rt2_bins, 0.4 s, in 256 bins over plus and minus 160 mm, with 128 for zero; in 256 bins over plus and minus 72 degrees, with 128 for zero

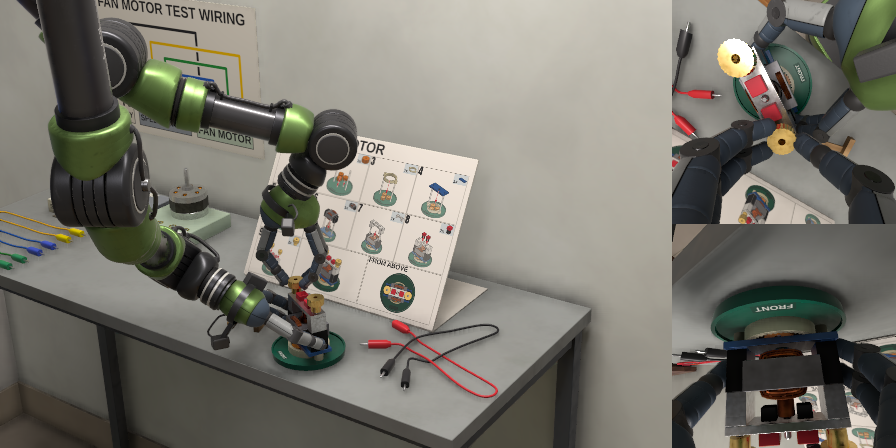R 455 -104 46, 79 -18 -59, 22 98 0, 83, tips 0 -51 145, 12 49 147, -12 49 146. L 469 -69 119, 0 -2 -100, -73 69 -1, 16, tips 0 17 145, 12 -16 147, -12 -16 146. Base. Camera -393 -1325 855, 55 73 -39, 79 -61 -4

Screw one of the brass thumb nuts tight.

0 128 128 128 128 128 128 116 128 128 128 128 128 128 128 128 128 130 129 128 128 127 42 253 128 128 128 128 128 128 128 128 128 128 128 128
